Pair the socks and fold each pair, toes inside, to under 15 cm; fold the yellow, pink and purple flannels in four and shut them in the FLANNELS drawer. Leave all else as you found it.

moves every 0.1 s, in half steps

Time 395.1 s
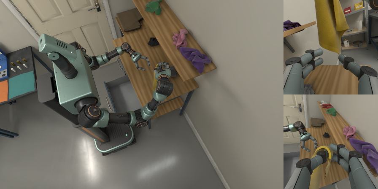C564 R518705398502544590596474511000t500493646i512505647m488505647e481748328 L492766441567517428428537441033t500526645i512475647m488476646e379773459

L496498499
hold
hold
hold
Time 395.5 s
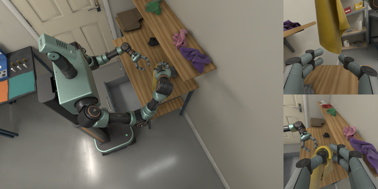C564 R518705398502544590596474511000t500493646i512505647m488505647e481748328 L492766441567517428428537441033t500526645i512475647m488476646e379773459

hold
hold
hold
hold
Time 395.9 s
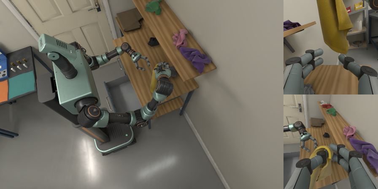C564 R518705398502544590596474511000t500493646i512505647m488505647e481748328 L492766441567517428428537441033t500526645i512475647m488476646e379773459

hold
hold
hold
hold
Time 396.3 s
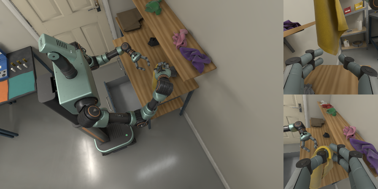C564 R518705398502544590596474511000t500493646i512505647m488505647e481748328 L492766441567517428428537441033t500526645i512475647m488476646e379773459

hold
hold
hold
hold
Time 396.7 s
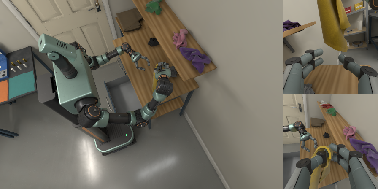C564 R518705398502544590596474511000t500493646i512505647m488505647e481748328 L492766441567517428428537441033t500526645i512475647m488476646e379773459

hold
hold
hold
hold
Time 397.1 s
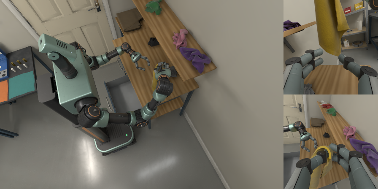C564 R518705398502544590596474511000t500493646i512505647m488505647e481748328 L492766441567517428428537441033t500526645i512475647m488476646e379773459

hold
hold
hold
hold
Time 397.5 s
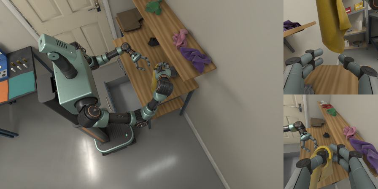C564 R518705398502544590596474511000t500493646i512505647m488505647e481748328 L492766441567517428428537441033t500526645i512475647m488476646e379773459

hold
hold
hold
hold
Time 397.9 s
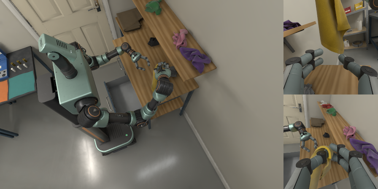C564 R518705398502544590596474511000t500493646i512505647m488505647e481748328 L492766441567517428428537441033t500526645i512475647m488476646e379773459

hold
hold
hold
hold
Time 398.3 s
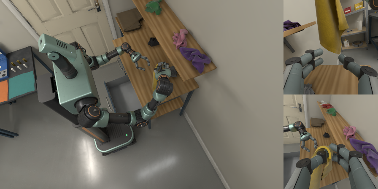C564 R518705398502544590596474511000t500493646i512505647m488505647e481748328 L492766441567517428428537441033t500526645i512475647m488476646e379773459

hold
hold
hold
hold
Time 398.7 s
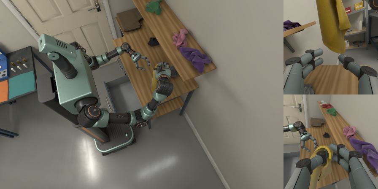C564 R518705398502544590596474511000t500493646i512505647m488505647e481748328 L492766441567517428428537441033t500526645i512475647m488476646e379773459

hold
hold
hold
hold
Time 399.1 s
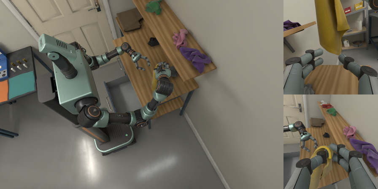C564 R518705398502544590596474511000t500493646i512505647m488505647e481748328 L492766441567517428428537441033t500526645i512475647m488476646e379773459

hold
hold
hold
hold
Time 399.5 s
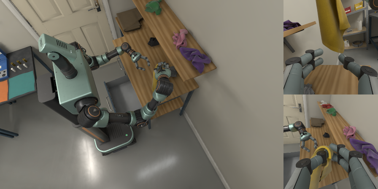C564 R518705398502544590596474511000t500493646i512505647m488505647e481748328 L492766441567517428428537441033t500526645i512475647m488476646e379773459

hold
hold
hold
hold
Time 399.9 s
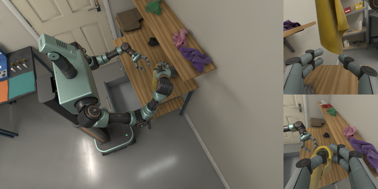C564 R518705398502544590596474511000t500493646i512505647m488505647e481748328 L492766441567517428428537441033t500526645i512475647m488476646e379773459

hold
hold
hold
hold
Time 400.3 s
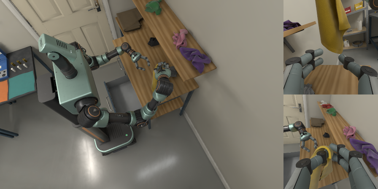C564 R518705398502544590596474511000t500493646i512505647m488505647e481748328 L492766441567517428428537441033t500526645i512475647m488476646e379773459

hold
hold
hold
hold
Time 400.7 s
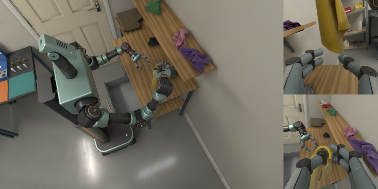C564 R518705398502544590596474511000t500493646i512505647m488505647e481748328 L492766441567517428428537441033t500526645i512475647m488476646e379773459

hold
hold
hold
hold
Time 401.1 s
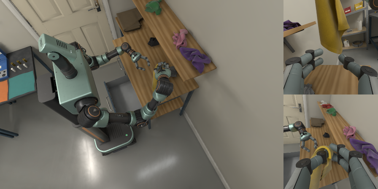C564 R518705398502544590596474511000t500493646i512505647m488505647e481748328 L492766441567517428428537441033t500526645i512475647m488476646e379773459

hold
hold
hold
hold
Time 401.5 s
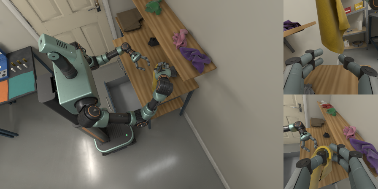C564 R518705398502544590596474511000t500493646i512505647m488505647e481748328 L492766441567517428428537441033t500526645i512475647m488476646e379773459

hold
hold
hold
hold
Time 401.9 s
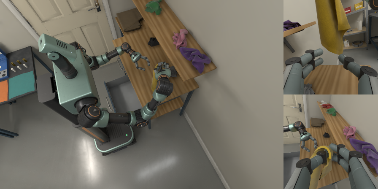C564 R518705398502544590596474511000t500493646i512505647m488505647e481748328 L492766441567517428428537441033t500526645i512475647m488476646e379773459

hold
hold
hold
hold
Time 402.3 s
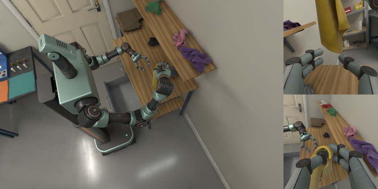C564 R518705398502544590596474511000t500493646i512505647m488505647e481748328 L492766441567517428428537441033t500526645i512475647m488476646e379773459

hold
hold
hold
hold
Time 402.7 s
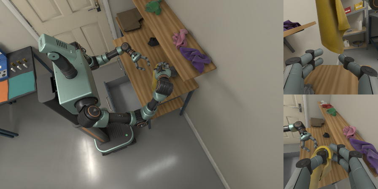C564 R518705398502544590596474511000t500493646i512505647m488505647e481748328 L492766441567517428428537441033t500526645i512475647m488476646e379773459

hold
hold
hold
hold
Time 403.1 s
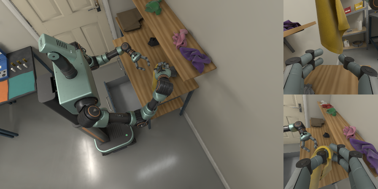C564 R518705398502544590596474511000t500493646i512505647m488505647e481748328 L492766441567517428428537441033t500526645i512475647m488476646e379773459

hold
hold
hold
hold
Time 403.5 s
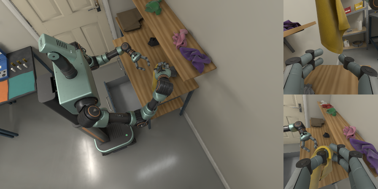C564 R518705398502544590596474511000t500493646i512505647m488505647e481748328 L492766441567517428428537441033t500526645i512475647m488476646e379773459

hold
hold
hold
hold
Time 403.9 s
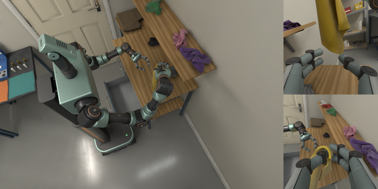C564 R518705398502544590596474511000t500493646i512505647m488505647e481748328 L492766441567517428428537441033t500526645i512475647m488476646e379773459

hold
hold
hold
hold
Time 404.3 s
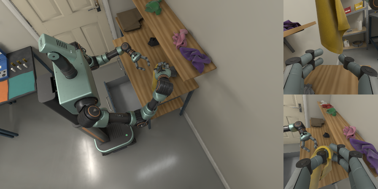C564 R518705398502544590596474511000t500493646i512505647m488505647e481748328 L492766441567517428428537441033t500526645i512475647m488476646e379773459

hold
hold
hold
hold
R495498502 L502496490491506501500t500502500i500498500m500498500
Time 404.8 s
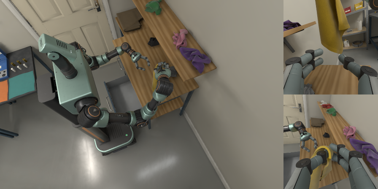C564 R518705398502544590596474511000t500493646i512505647m488505647e481748328 L492766441567517428428537441033t500526645i512475647m488476646e379773459

R493498508 L506494479480514503500
R494498510 L508492473474518505500
R496498511 L507492475473518504500
R494498510 L506492474474518505500
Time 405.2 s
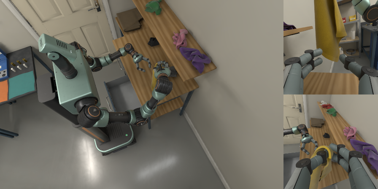C564 R517705400502544590596474511000t500493646i512505647m488505647e481748331 L494765436558506419420525445037t500528645i512473647m488474646e386773455

R492498510 L504492474474518505500
R492498510 L504492474475518503500
R492498510 L506492474475518503500
R494498510 L508492473473518504500
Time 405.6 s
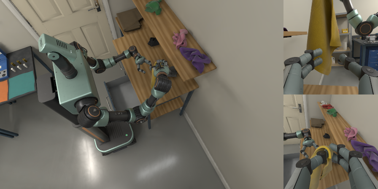C564 R516705403502544590596474511000t500493646i512505647m488505647e480748335 L495763431547491412413512452037t500528645i512473647m488474646e394773451

R494498510 L508492473474518505500
R492498510 L506494474474518505500
R492498510 L504494474477516504500
L502494484484510502500
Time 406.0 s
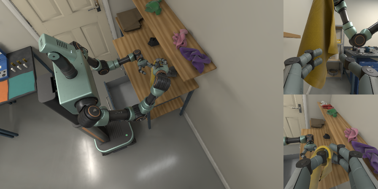C564 R515705405502544590596474511000t500493646i512505647m488505647e478749338 L496762425536476410407501463037t500528645i512473647m488474646e402772447

hold
hold
hold
hold
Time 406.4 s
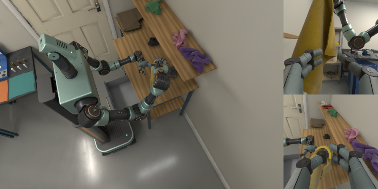C564 R515705405502544590596474511000t500493646i512505647m488505647e478749339 L496762425535474410407500464037t500528645i512473647m488474646e403772446

hold
hold
hold
hold
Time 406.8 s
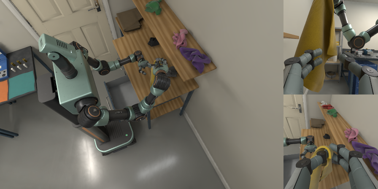C564 R515705405502544590596474511000t500493646i512505647m488505647e478749339 L496762425535474410407500464037t500528645i512473647m488474646e403772446

hold
hold
hold
hold
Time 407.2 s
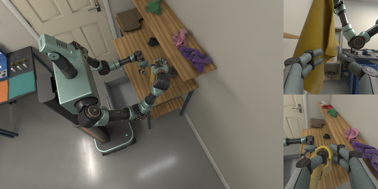C564 R515705405502544590596474511000t500493646i512505647m488505647e478749339 L496762425535474410407500464037t500528645i512473647m488474646e403772446

hold
hold
hold
hold
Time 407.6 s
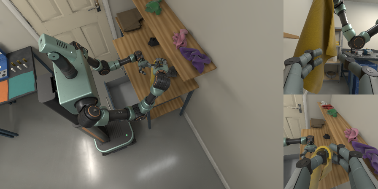C564 R515705405502544590596474511000t500493646i512505647m488505647e478749339 L496762425535474410407500464037t500528645i512473647m488474646e403772446

hold
hold
hold
hold
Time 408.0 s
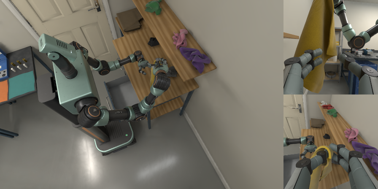C564 R515705405502544590596474511000t500493646i512505647m488505647e478749339 L496762425535474410407500464037t500528645i512473647m488474646e403772446

hold
hold
hold
hold
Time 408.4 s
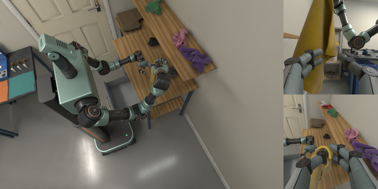C564 R515705405502544590596474511000t500493646i512505647m488505647e478749339 L496762425535474410407500464037t500528645i512473647m488474646e403772446

hold
hold
hold
hold
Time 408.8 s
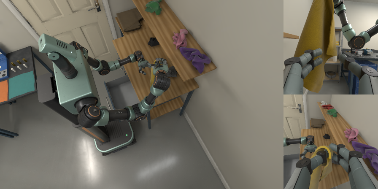C564 R515705405502544590596474511000t500493646i512505647m488505647e478749339 L496762425535474410407500464037t500528645i512473647m488474646e403772446

hold
L501494492
L504492484
L508490479
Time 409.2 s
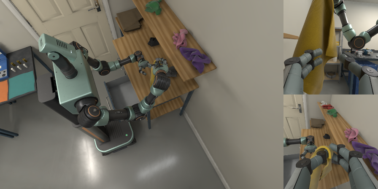C564 R515705405502544590596474511000t500493646i512505647m488505647e478749339 L497761423535474410407500464037t500528645i512473647m488474646e403772445

L507490481
L507490481
L505490482
L505492482
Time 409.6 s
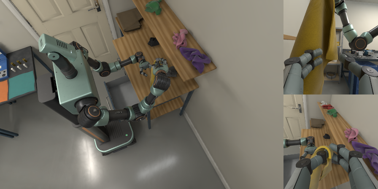C564 R515705405502544590596474511000t500493646i512505647m488505647e478749339 L499759419535474410407500464037t500528645i512473647m488474646e405772442

L505494481
L506496479
L504494478
L503494480
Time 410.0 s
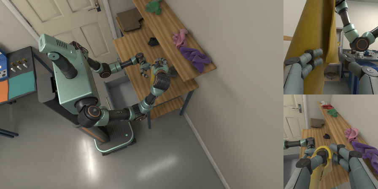C564 R515705405502544590596474511000t500493646i512505647m488505647e478749339 L501759415535474410407500464037t500528645i512473647m488474646e406772439

L503496480
L502496484
L499496485
L498496484
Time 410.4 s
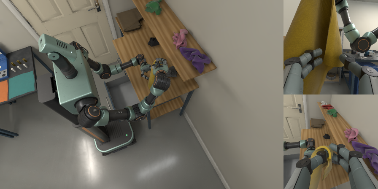C564 R515705405502544590596474511000t500493646i512505647m488505647e478749339 L501758412535474410407500464037t500528645i512473647m488474646e406773436

L498496484
L497496490
hold
hold
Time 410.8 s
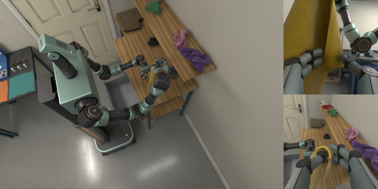C564 R515705405502544590596474511000t500493646i512505647m488505647e478749339 L501758410535474410407500464037t500528645i512473647m488474646e406773435

hold
hold
hold
hold
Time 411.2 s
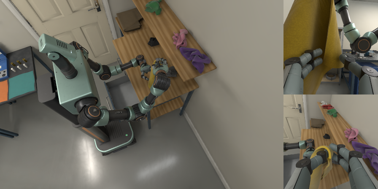C564 R515705405502544590596474511000t500493646i512505647m488505647e478749339 L501758410535474410407500464037t500528645i512473647m488474646e406773435

hold
hold
hold
hold
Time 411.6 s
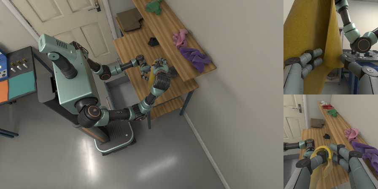C564 R515705405502544590596474511000t500493646i512505647m488505647e478749339 L501758410535474410407500464037t500528645i512473647m488474646e406773435

hold
hold
hold
hold
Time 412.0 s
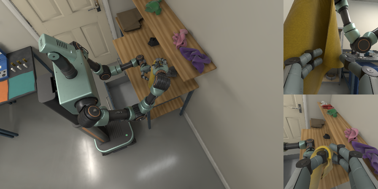C564 R515705405502544590596474511000t500493646i512505647m488505647e478749339 L501758410535474410407500464037t500528645i512473647m488474646e406773435

hold
hold
hold
hold
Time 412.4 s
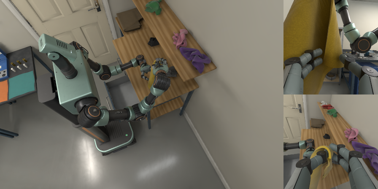C564 R515705405502544590596474511000t500493646i512505647m488505647e478749339 L501758410535474410407500464037t500528645i512473647m488474646e406773435

hold
hold
hold
hold
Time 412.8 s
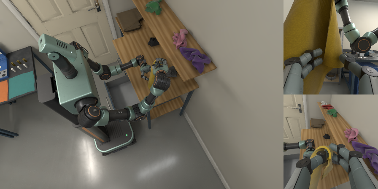C564 R515705405502544590596474511000t500493646i512505647m488505647e478749339 L501758410535474410407500464037t500528645i512473647m488474646e406773435

hold
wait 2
L499498497t500495500i500505500m500504500
L500496494
L499496491t500495500i500505500m500504500
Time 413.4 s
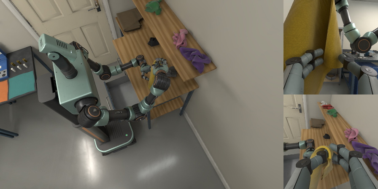C564 R515705405502544590596474511000t500493646i512505647m488505647e478749339 L502758409535474410407500464031t500524645i512476647m488476646e406773434

L498496493t500495500i500505500m500504500
L498496493t500495500i500505500m500504500
L500496494t500495500i500505500m500504500
L500496494t500495500i500505500m500504500
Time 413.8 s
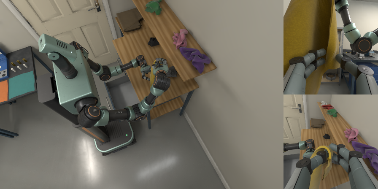C564 R515705405502544590596474511000t500493646i512505647m488505647e478749339 L502757408535474410407500464020t500519645i512482647m488481646e407773433

L500496494t500495500i500505500m500504500
Lt500495500i500505500m500504500
Lt500495500i500505500m500504500
Lt500495500i500506500m500504500
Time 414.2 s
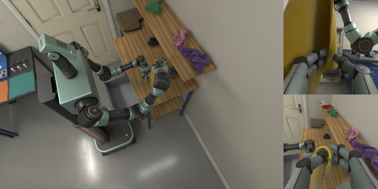C564 R515705405502544590596474511000t500493646i512505647m488505647e478749339 L502757407535474410407500464009t500513645i512487647m488485646e407773433

Lt500495500i500506500m500504500
Lt500495500i500506499m500504500
Lt500494499i500507499m500505500
Lt500498499i500507499m500505500
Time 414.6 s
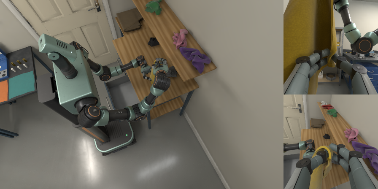C564 R515705405502544590596474511000t500493646i512505647m488505647e478749339 L502757407535474410407500464004t500510647i512491648m488488647e407773433

Li500508499m500506500
Li500503498m500507499
Lm500507499
Lm500508499
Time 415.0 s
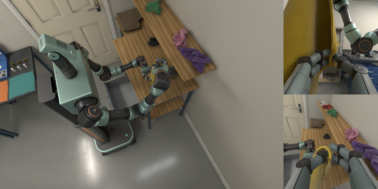C564 R515705405502544590596474511000t500493646i512505647m488505647e478749339 L502757407535474410407500464004t500512647i512492648m488492648e407773433

Lm500508499
Lt500492497i500506498m500506497
Lt500483493i500513495m500511494
Lt500476487i500519491m500517490
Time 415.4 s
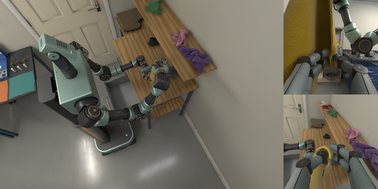C564 R515705405502544590596474511000t500493646i512505647m488505647e478749339 L502757407535474410407500464002t500512647i512492647m488494648e407773433

Lt500475486i500520490m500519490
hold
hold
hold
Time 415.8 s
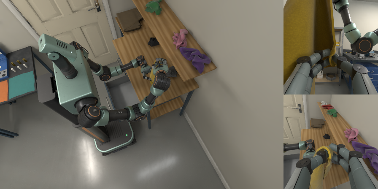C564 R515705405502544590596474511000t500493646i512505647m488505647e478749339 L502757407535474410407500464000t500511646i512492647m488495647e407773433

hold
hold
hold
hold
